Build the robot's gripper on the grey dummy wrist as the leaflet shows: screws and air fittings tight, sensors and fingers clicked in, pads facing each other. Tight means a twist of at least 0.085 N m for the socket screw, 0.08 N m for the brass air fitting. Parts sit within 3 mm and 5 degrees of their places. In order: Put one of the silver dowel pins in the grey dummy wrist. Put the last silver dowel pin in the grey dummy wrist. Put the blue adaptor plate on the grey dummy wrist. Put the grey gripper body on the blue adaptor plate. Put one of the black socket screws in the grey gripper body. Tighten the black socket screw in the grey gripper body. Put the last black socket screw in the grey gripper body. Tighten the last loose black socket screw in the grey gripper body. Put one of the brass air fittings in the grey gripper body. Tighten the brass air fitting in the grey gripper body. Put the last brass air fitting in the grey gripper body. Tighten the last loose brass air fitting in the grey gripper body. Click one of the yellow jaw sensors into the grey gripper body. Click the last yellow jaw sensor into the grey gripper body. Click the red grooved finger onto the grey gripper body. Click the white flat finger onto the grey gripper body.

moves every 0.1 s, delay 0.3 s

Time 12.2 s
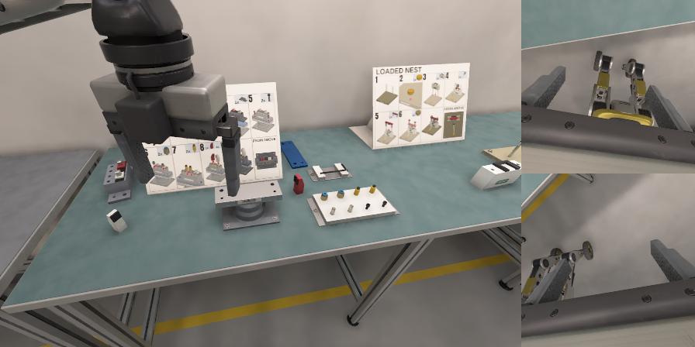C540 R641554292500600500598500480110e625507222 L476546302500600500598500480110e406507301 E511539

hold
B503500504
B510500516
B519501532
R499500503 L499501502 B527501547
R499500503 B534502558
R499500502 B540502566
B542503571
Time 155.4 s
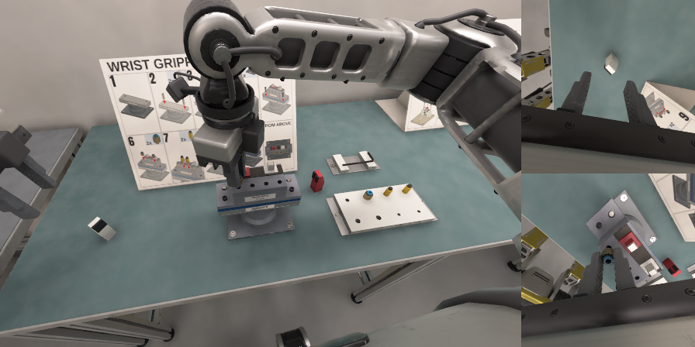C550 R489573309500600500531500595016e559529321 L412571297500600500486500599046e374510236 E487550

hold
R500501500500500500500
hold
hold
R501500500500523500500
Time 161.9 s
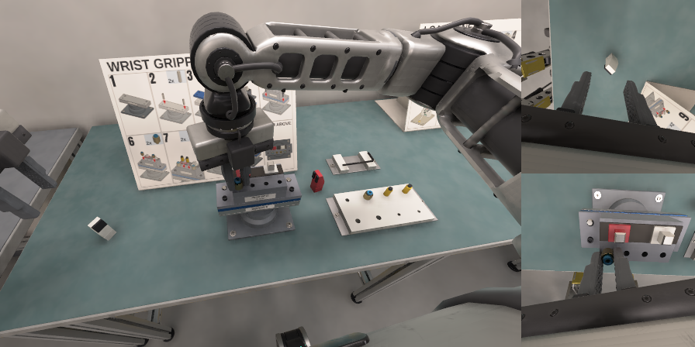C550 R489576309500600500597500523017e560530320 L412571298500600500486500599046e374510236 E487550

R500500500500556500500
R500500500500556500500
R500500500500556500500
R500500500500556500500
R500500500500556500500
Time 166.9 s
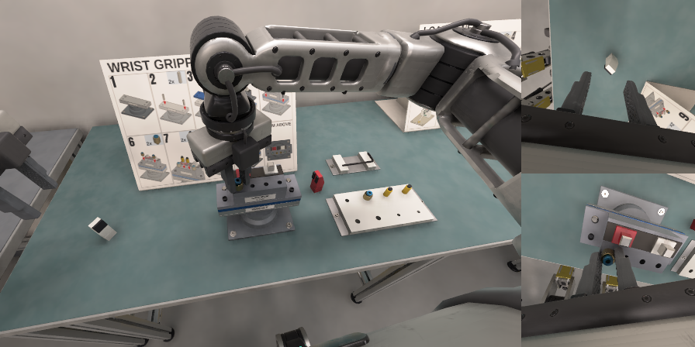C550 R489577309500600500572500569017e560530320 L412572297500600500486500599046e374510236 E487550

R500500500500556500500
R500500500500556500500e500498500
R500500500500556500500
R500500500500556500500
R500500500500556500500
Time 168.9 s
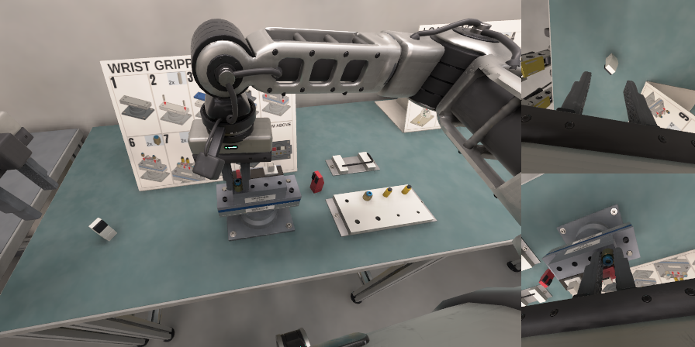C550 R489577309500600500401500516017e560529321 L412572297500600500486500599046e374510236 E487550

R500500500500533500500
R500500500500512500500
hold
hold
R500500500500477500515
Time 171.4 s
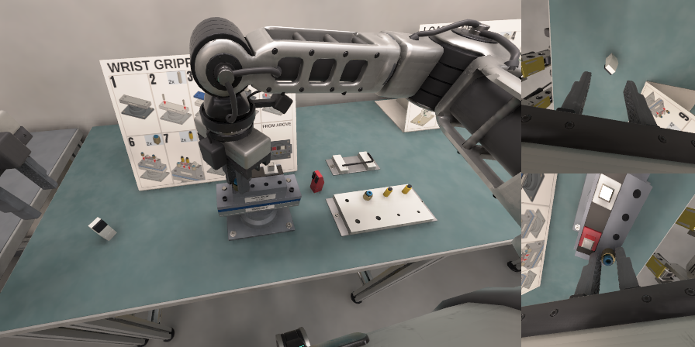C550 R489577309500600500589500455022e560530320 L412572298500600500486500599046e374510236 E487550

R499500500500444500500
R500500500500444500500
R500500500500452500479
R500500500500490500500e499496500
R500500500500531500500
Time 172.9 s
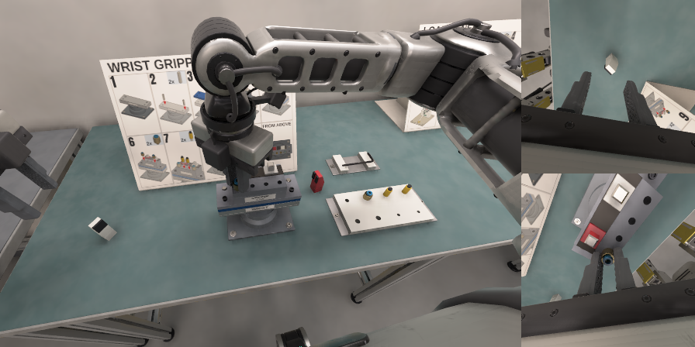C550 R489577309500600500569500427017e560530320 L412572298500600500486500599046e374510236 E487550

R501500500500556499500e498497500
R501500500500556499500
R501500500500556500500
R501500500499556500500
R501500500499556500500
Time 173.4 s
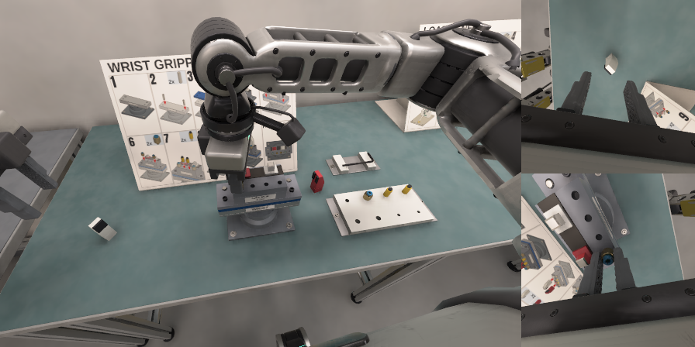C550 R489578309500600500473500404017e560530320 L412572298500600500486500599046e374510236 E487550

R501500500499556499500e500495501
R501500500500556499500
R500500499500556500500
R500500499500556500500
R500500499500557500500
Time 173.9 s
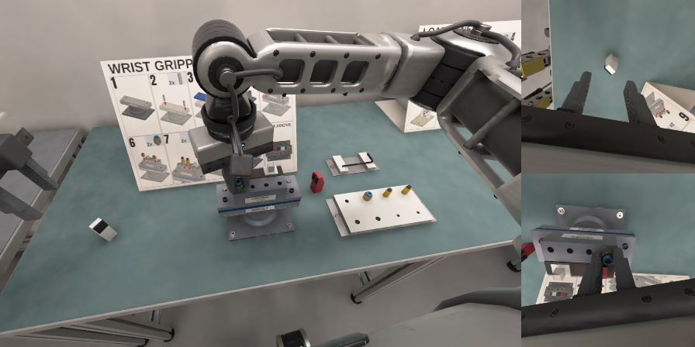C550 R489576310500600500403500475017e560528321 L412571297500600500486500599046e374510236 E487550

R500500500500557500500
R500500501500553500500
R501500501499534500500
R500500500
hold
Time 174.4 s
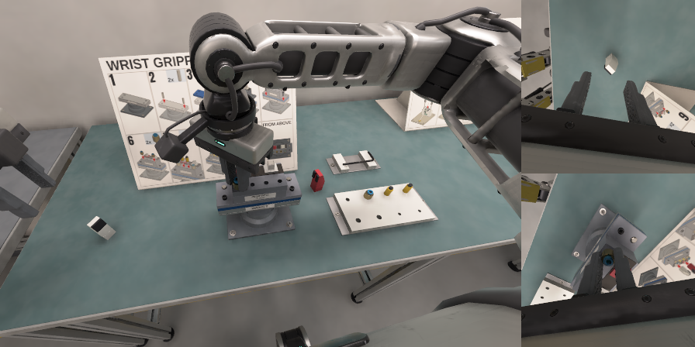C550 R489576309500600500435500576017e560527320 L412571298500600500486500599046e374509236 E487550

R500500500500501500500
hold
R500500500500501500515
R500500500500500500505
hold
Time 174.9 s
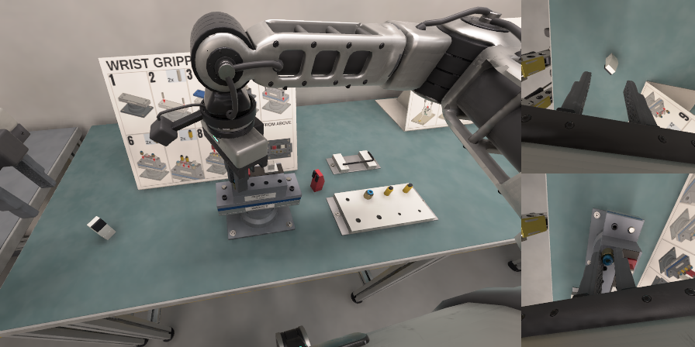C550 R489576309500600500443500582016e560527320 L412571298500600500486500599046e374509236 E487550

hold
R500498500
R500490500500499500500
R504481501500493500500
R522479504500475500500
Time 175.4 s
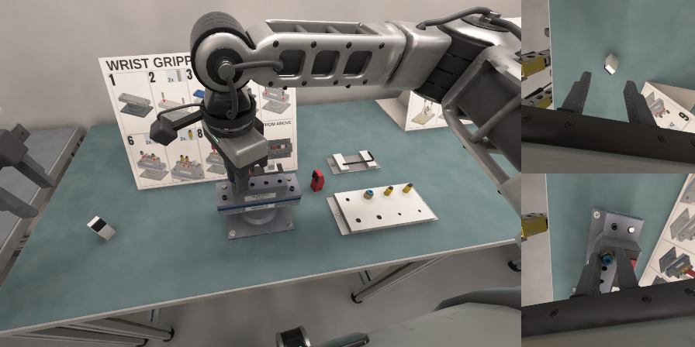C550 R489576309500600500444500583021e560527320 L412571298500600500486500599046e374509236 E487550

R543484508500457500512
R556496510500449500500
R559507511500446500500
R557513511500447500500
R554515510500449500500
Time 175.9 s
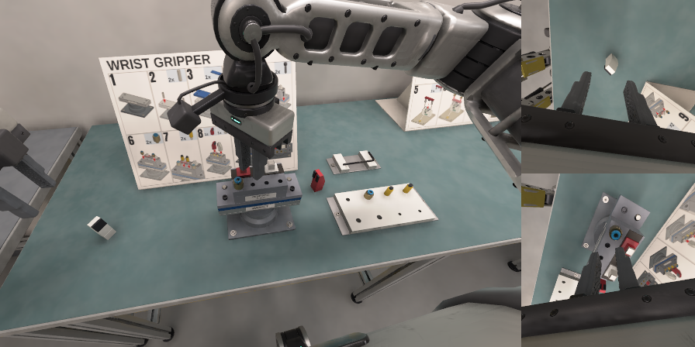C550 R501568312499600500414500550033e576525317 L412571298500600500486500599046e374509236 E487550

R552517509500450499500
R550519509501451499500e543504465
R549521509501451500500e538500463
R548523509500451500500
R547524509500452500500
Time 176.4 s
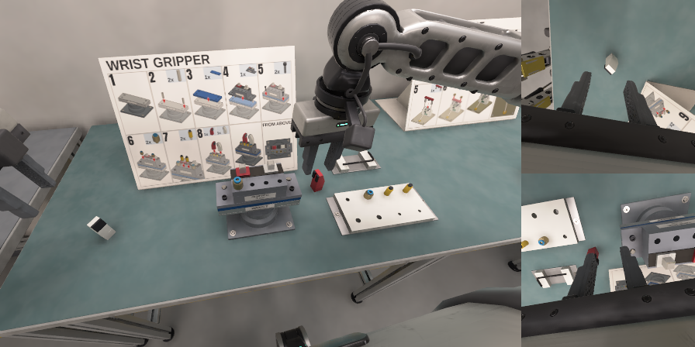C550 R531576317500600500409500459033e603531301 L412571298500600500486500599046e374509236 E487550

R545527509500451500500
R543532507500451500500
R532528505500461499500
R519521503501474500500
R508514502501486500500
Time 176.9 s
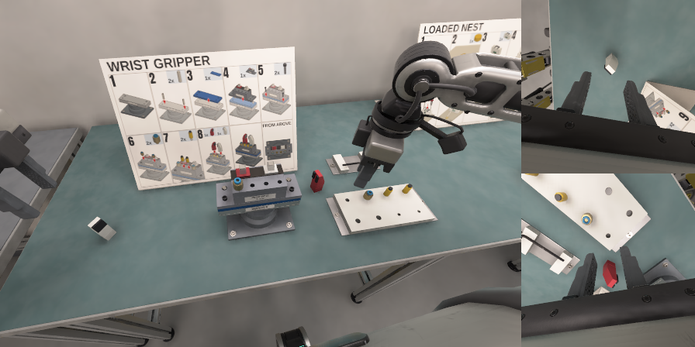C550 R556590322499600499475499403033e618532282 L412571298500600500486500599046e374510236 E487550

R503508501
R500504500
hold
R499500500
hold
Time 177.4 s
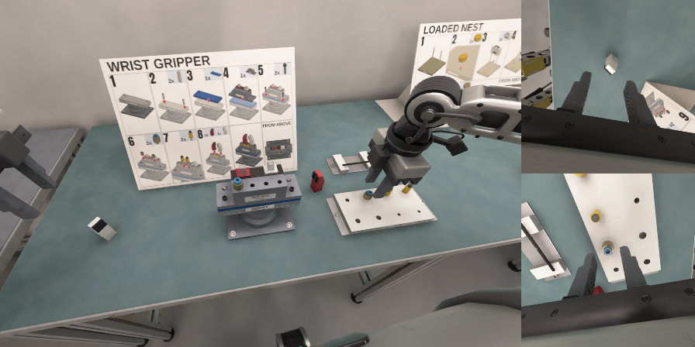C550 R564599323500600500509500400033e620532279 L412571297500600500486500599046e374510236 E487550

hold
R500506500
R500513500
R500515500
R500511500
R500507500
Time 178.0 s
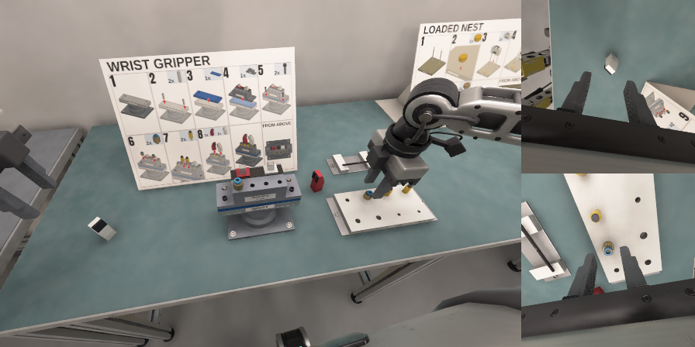C550 R563601323500600500509500400033e619533279 L412571298500600500486500599046e374509236 E487550

R500503500500500500467
hold
hold
hold
hold
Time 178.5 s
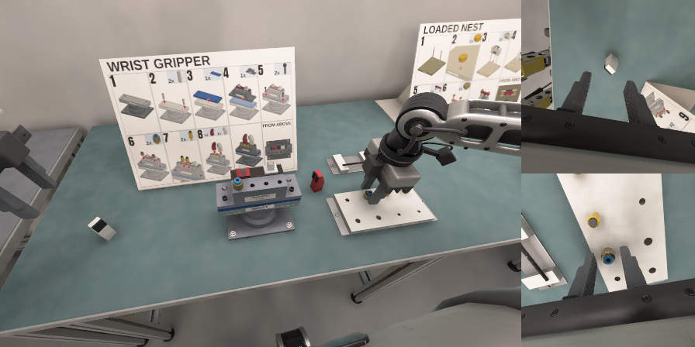C550 R563605323500600500508500400017e619534280 L412571298500600500486500599046e374509236 E487550

R499492500500498500500
R498483500500493500500
R488474498500477500500
R476469496500459500500
R466468494500448500500e488496522
R463471493500445500500
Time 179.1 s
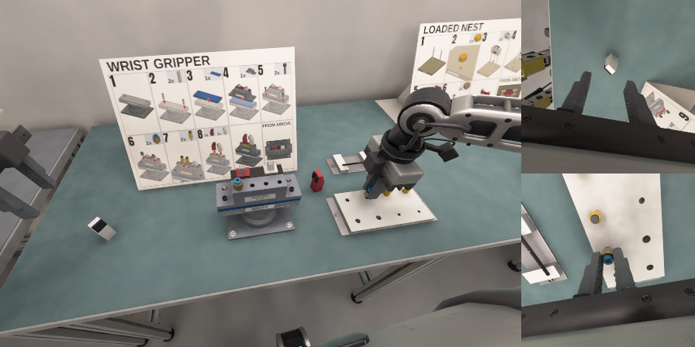C550 R561598323500600500524500403016e619533280 L412571298500600500486500599046e374509236 E487550

R461473493500444500500
R460475492499444500500
R459476492499445500500
R458477492500445500500e467492533
R457478492500444500500
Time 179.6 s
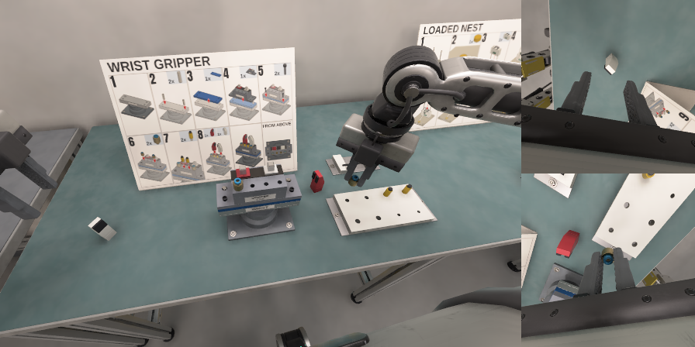C550 R541583319500600500595500469016e609532295 L412571297500600500486500599046e374510236 E487550

R457479492500444500500
R458482492500447500500
R460486492500450500500
R467492494500460501500
R478498496500474501500
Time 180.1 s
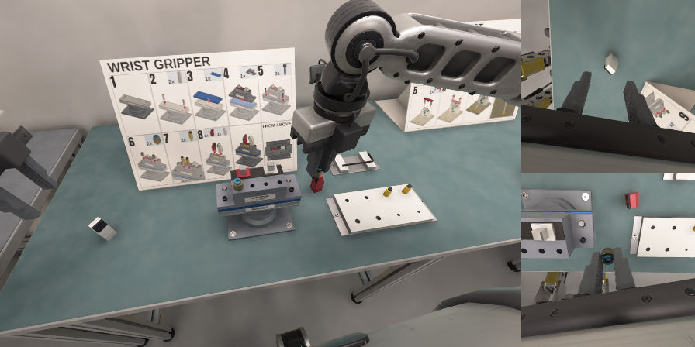C550 R521572315500600500582500558016e590529311 L412572297500600500486500599046e374510236 E487550

R488502498500487500500
R495504499
R498504500
R500502500
hold
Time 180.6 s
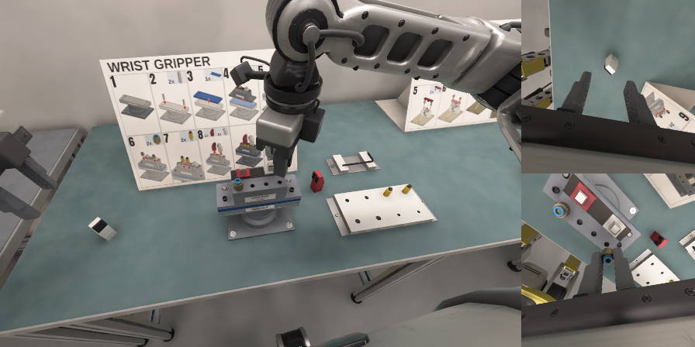C550 R508570313500600500542500591016e579529316 L412572297500600500486500599046e374510236 E487550

hold
R500505500500500501500
R500509499
R501509499
R500507500
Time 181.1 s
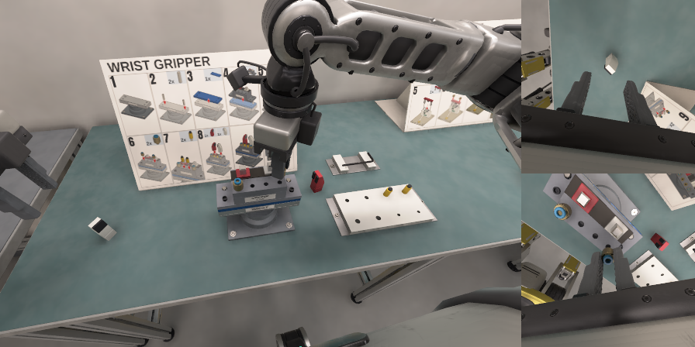C550 R508571313500600500542500591016e579529316 L412572298500600500486500599046e374510236 E487550

R500506500
R500505500
hold
hold
hold
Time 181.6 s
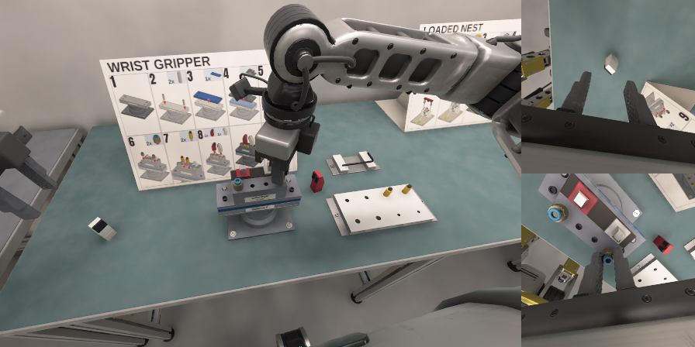C550 R508576313499600500542500591016e580531316 L412572297500600500486500599046e374510236 E487550

R500500500500523500500
R500500500499545500500e500497500
R500500500499554500500
R500500500500555500500
R501500500500556500500
R501500500500556500500
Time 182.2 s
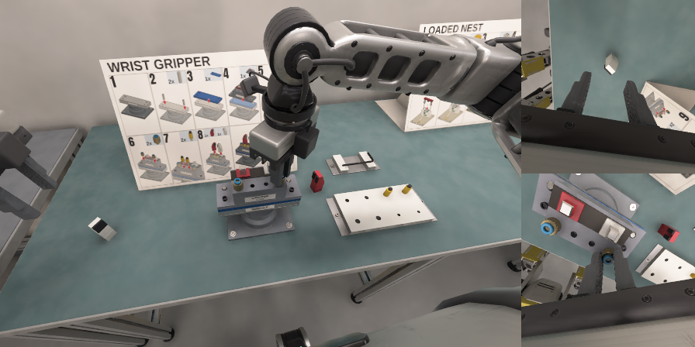C550 R508575313500600500575500566016e580531316 L412571297500600500486500599046e374510236 E487550

R501500500499556500500
R501500500499556500500
R501500500500556500500e500496500
R500500500500555500500
R501500500500555500500
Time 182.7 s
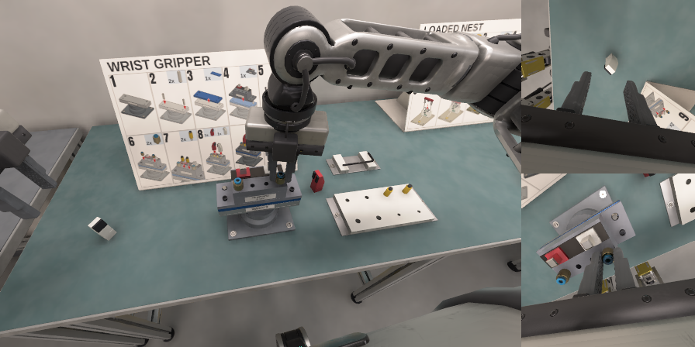C550 R508575313500600499595500469016e580531316 L412571298500600500486500599046e374509236 E487550

R501500500500556500500
R501500500500556499500
R501500500500556499500
R500501500500555500500
R500501500500555500500
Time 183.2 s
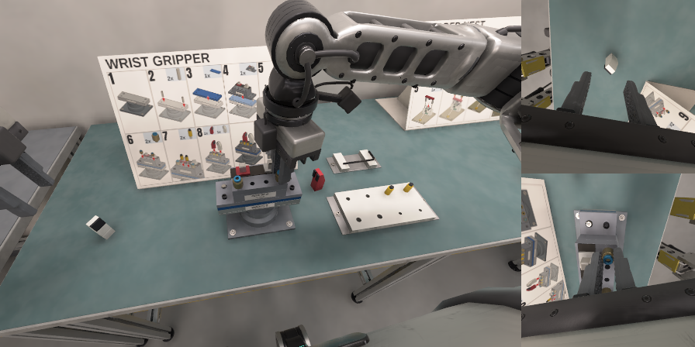C550 R508574313499600500522500402016e580528316 L412570298500600500486500599046e374509236 E487550

R501501500499556500500
R501501500499556500500
R501501500499556500500
R500501500499556500500
R500501500499556500500e500496499
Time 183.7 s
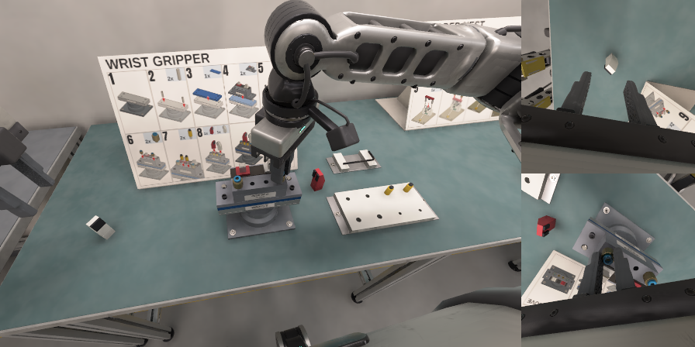C550 R508574313499600500428499431016e580528316 L412570298500600500486500599046e374509236 E487550

R500501500499555500500
R500501500500555500500
R500501500500556500500
R500501500499556500500
R500501500499552500500
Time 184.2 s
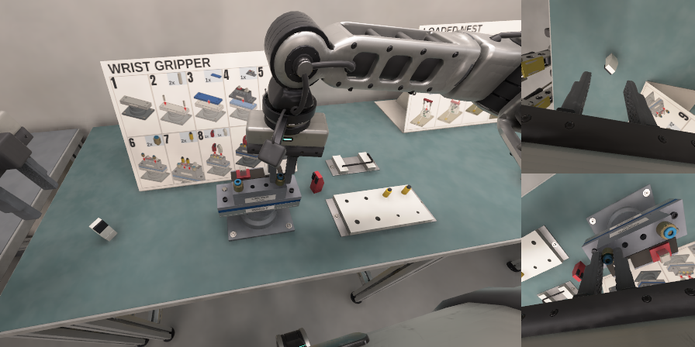C550 R508577313499600500407499536016e580530316 L412573297500600500486500599046e374510237 E487550

R500501500500533500500
R500501500500512500500
hold
hold
R501501500500477500514
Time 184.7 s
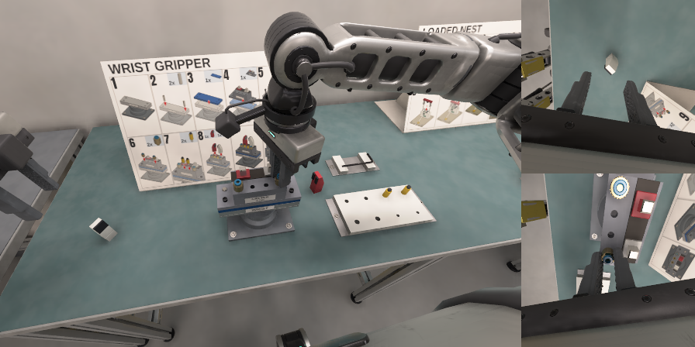C550 R508577313499600500452500588016e580530316 L412572297500600500486500599046e374510236 E487550

R501501500500454500505e500497500
R500501500500444500500
R499499500500443500500
R500499500501443500500
R500500500501444500500
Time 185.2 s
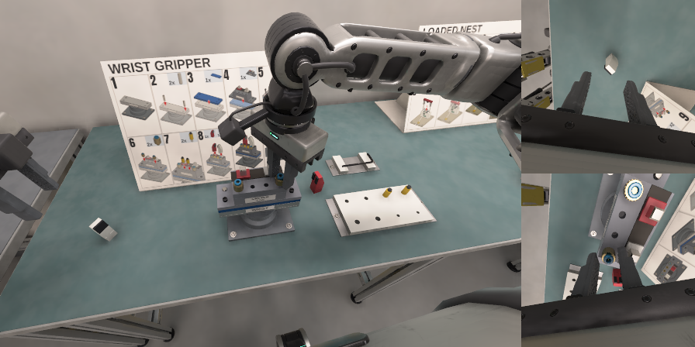C550 R508576313500600500421500561021e580528316 L412571297500600500486500599046e374510236 E487550

R500500500500444500500
R500500500500444500500
R500500500500444500500
R500500500500444500500e500498500
R500500500500444500500
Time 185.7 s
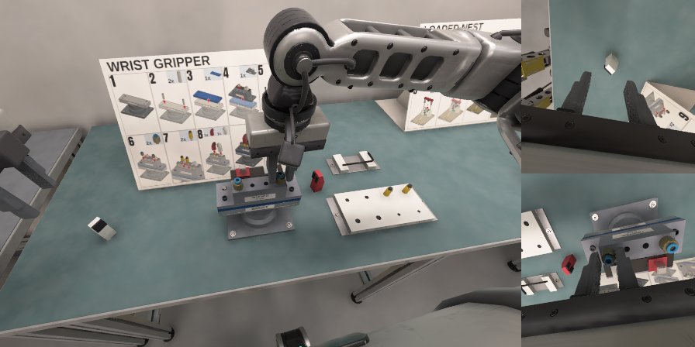C550 R508576313500600500412500452021e580530316 L412571298500600500486500599046e374509236 E487550

R500500500500444500500
R500500500500444500500
R500500500500444500500
R500500500500444500500
R500500500500444500500
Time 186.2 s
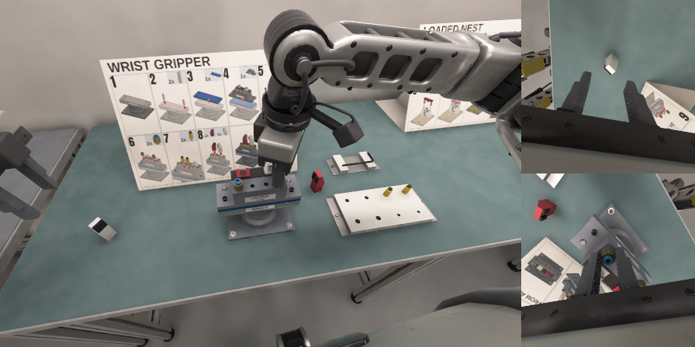C550 R508576313500600500486500401021e580530316 L412572297500600500486500599046e374510236 E487550

R500500500500444500500
R500500500500444500500e500498500
R500500500500444500500
R500500500500444500500
R500500500500444500500
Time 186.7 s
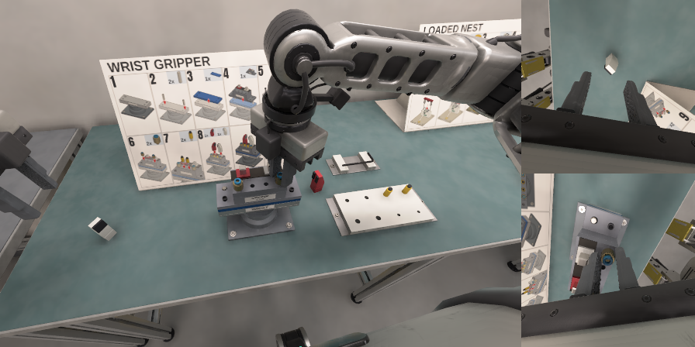C550 R508576313500600500578500438021e580531316 L412572297500600500486500599046e374510236 E487550

R500500500500444500500
R500500500500444500500
R500500500500452500479
R500500500500490500500
R500500500500532500500e500496500
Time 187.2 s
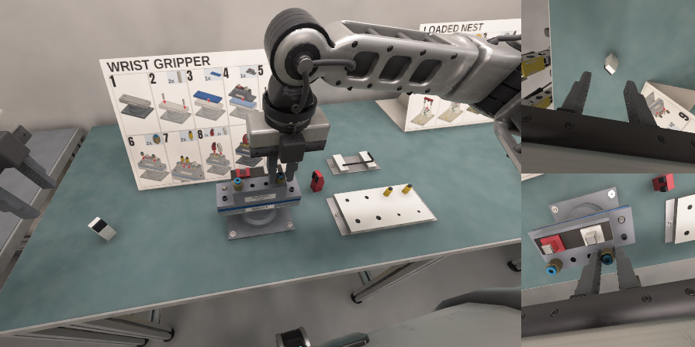C550 R508576313500600500593500536021e580531316 L412571298500600500486500599046e374510236 E487550

R500500500500552500500
R500500500500556500500
R500500500499556500500
R501500500499556500500
R501500500500556500500
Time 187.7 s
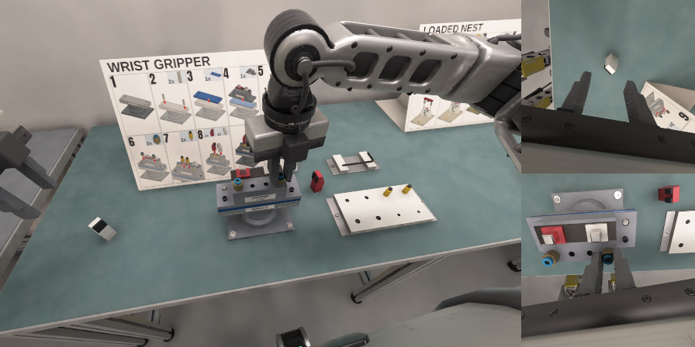C550 R508576312500600500599500513016e580531316 L412572298500600500486500599046e374510236 E487550

R501500500500556500500
R501500500500556500500e500497500
R501500500500556500500
R501500500500556500500
R501500500500556500500
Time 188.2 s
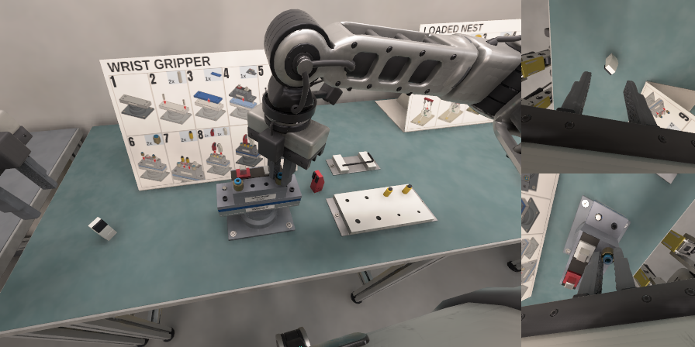C550 R508576312499600500561500421016e580530316 L412571297500600500486500599046e374510236 E487550

R501500500500556499500
R501500500499556499500
R501500500499556500500
R501500500500556500500
R501500500500556500500
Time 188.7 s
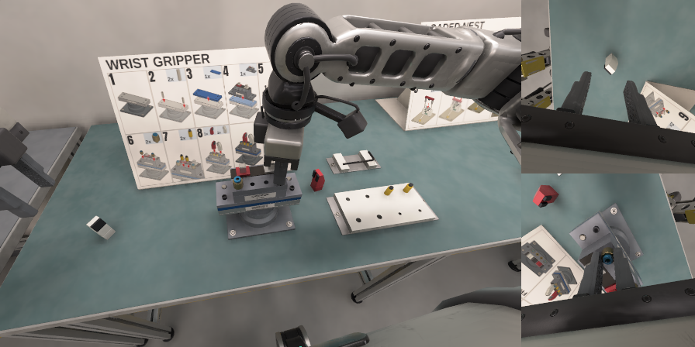C550 R508575313500600500454500411016e580529316 L412570298500600500486500599046e374509236 E487550

R501500499500556500500e500496499
R501500499499557500500 Le500497501
R501500499499556500500e499496500
R500500499499556499500
R500500499499556499500
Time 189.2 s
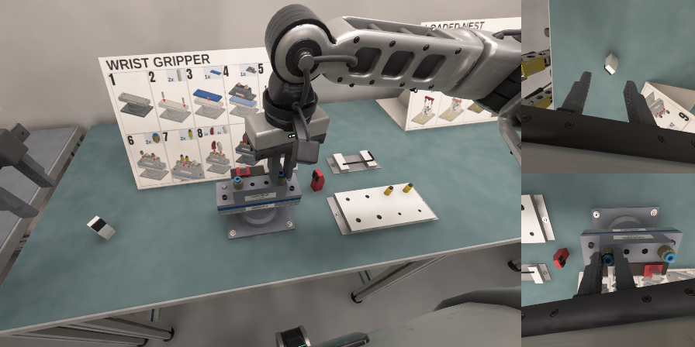C550 R508577313499600500400499495017e580530315 L412572298500600500486500599046e374510236 E487550

R500500499500556500500
R500500499500552500500
R500500500499533500500
R500500500499512500500
R500500500500502500500
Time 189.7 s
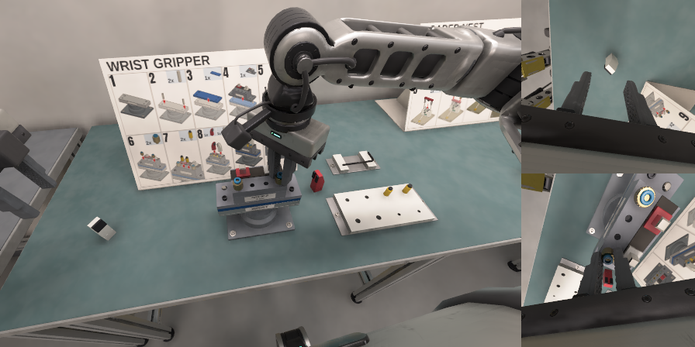C550 R508576313500600501436499577017e580528316 L412571297500600500486500599046e374509236 E487550

hold
hold
R500500500500477500515
R500500500500454500505
R499500500500445501500
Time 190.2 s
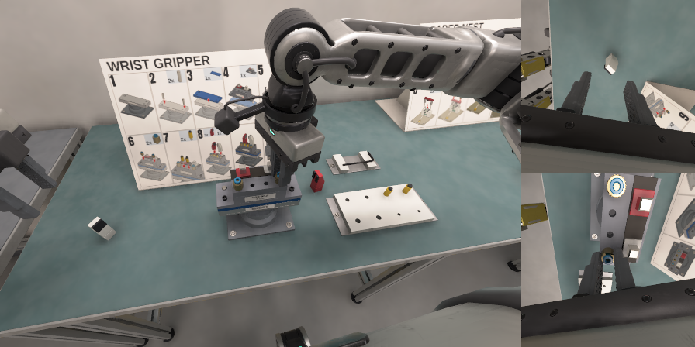C550 R508576313500600500449500586022e580528316 L412571298500600500486500599046e374510236 E487550

R498500500500443500500
R500500500500444500500e499498500
R501500500500444500500
R500500500501444500500
R500500500501444500500
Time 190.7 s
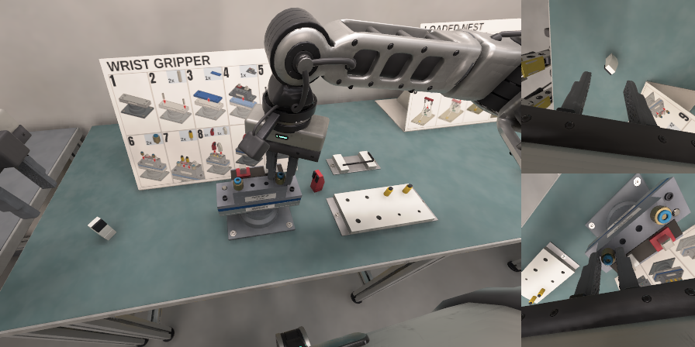C550 R508576312500600500401500513022e580529316 L412571298500600500486500599046e374510236 E487550

R500500500500444500500
R500500500500444500500
R500500500500444500500
R500500500500444500500
R500500500500444500500e500498500
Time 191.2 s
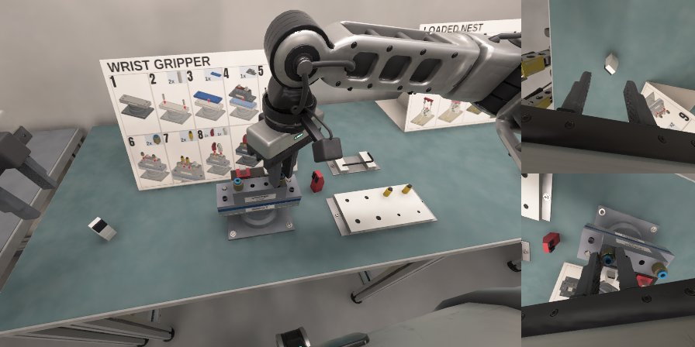C550 R508576313500600500439500421022e580530316 L412572297500600500486500599046e374510236 E487550

R500500500500444500500
R500500500500444500500
R500500500500444500500
R500500500500444500500
R500500500500444500500
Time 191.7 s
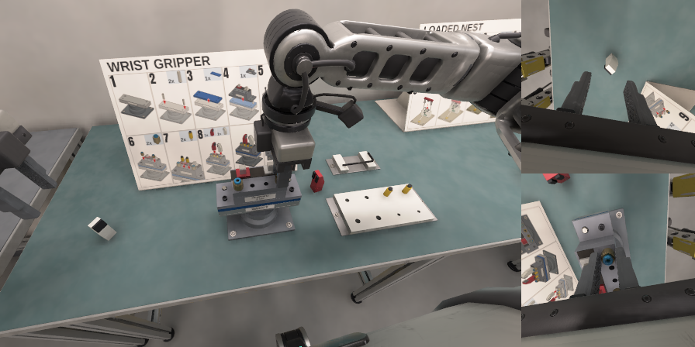C550 R508576313500600500537500407022e580530316 L412571298500600500486500599046e374510236 E487550

R500500500500444500500
R500500500500444500500e500499500
R500500500500444500500
R500500500500444500500
R500500500500444500500
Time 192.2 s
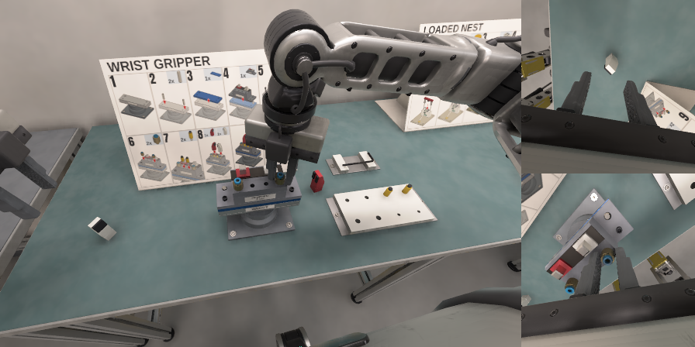C550 R508576312500600500599500485022e580531316 L412571298500600500486500599046e374510236 E487550

R500500500500452500479
R500500500500490500500
R500500500500531500500e500497500
R500500500500552500500
R500500500500556500500
